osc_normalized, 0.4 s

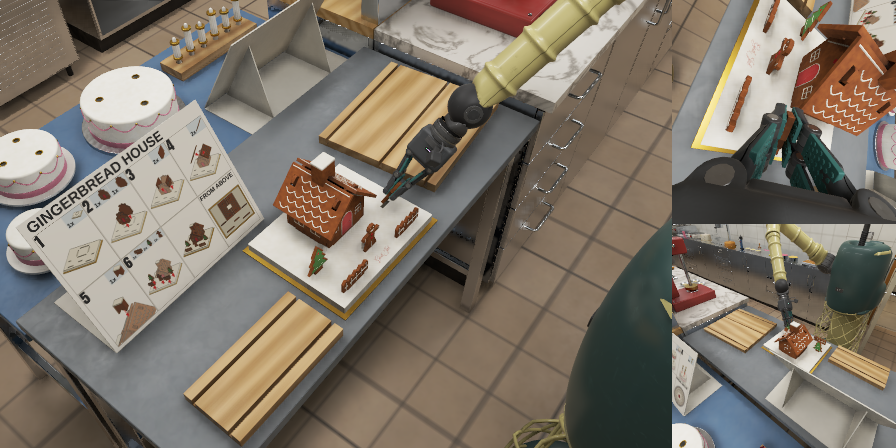R 682 -39 95, 26 58 -77, 91 13 40, 7. Camera 65 692 1082, 48 -44 -76, -68 -73 -1

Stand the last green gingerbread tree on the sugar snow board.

[0.023, -0.006, -0.029, 0.000, 0.000, 0.000, 0.86]
